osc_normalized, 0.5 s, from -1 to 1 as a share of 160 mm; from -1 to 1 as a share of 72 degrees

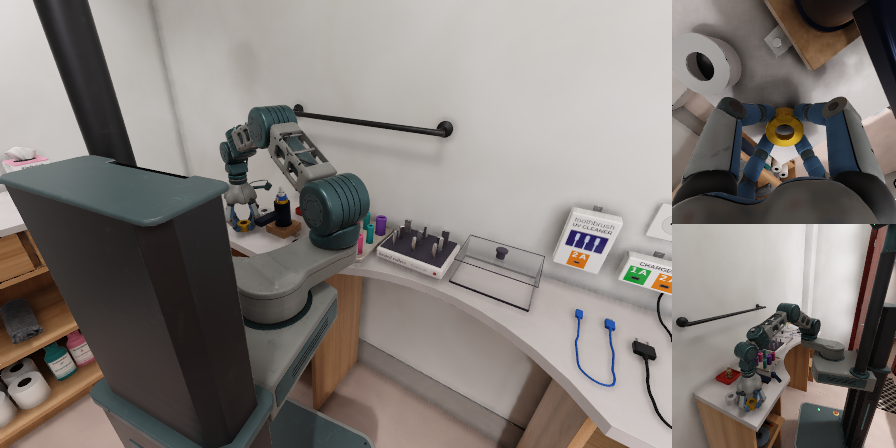R 431 390 827, 0 0 -100, -100 8 0, 42, tips 0 -29 157, 30 0 157, 0 32 157, -30 0 157. Base. Camera -326 -307 1351, 81 36 -47, 41 -91 1

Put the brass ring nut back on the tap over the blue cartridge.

[0.054, -0.113, 0.630, 0.175, -0.113, 0.137, 0.66, 0.000, 0.000, 0.000, 0.000, 0.000, 0.000, 0.000, 0.000, 0.000, 0.000, 0.000, 0.000, 0.000, 0.000, 0.000]
